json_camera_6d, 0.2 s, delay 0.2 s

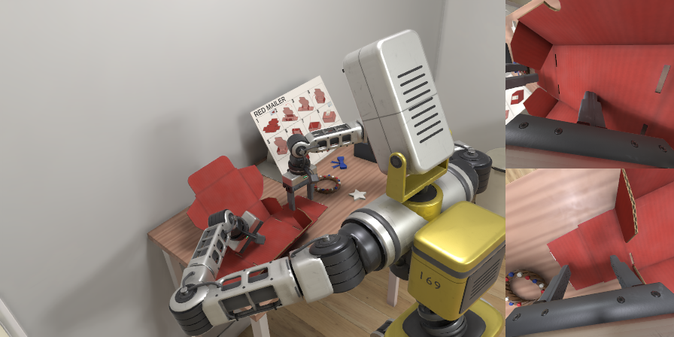R 162 108 1300, 11 85 51, -79 39 -48, 72. L 24 219 1209, 51 35 78, -56 83 -1, 0. Base. Camera 843, -12 -84 -53
{"right": {"position": [0.162, 0.108, 1.300], "rotation": [0.609, 0.351, -0.712, -0.786, 0.390, -0.480], "gripper": 0.072}, "left": {"position": [0.024, 0.219, 1.209], "rotation": [0.650, 0.438, -0.621, -0.563, 0.826, -0.007], "gripper": 0.000}, "base": [0.000, 0.000, 0.000]}

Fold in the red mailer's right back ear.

{"right": {"position": [0.154, 0.056, 1.269], "rotation": [0.108, 0.460, -0.882, -0.994, 0.080, -0.080], "gripper": 0.054}, "left": {"position": [0.029, 0.230, 1.215], "rotation": [0.646, 0.430, -0.631, -0.567, 0.823, -0.020], "gripper": 0.000}, "base": [0.000, 0.000, 0.000]}
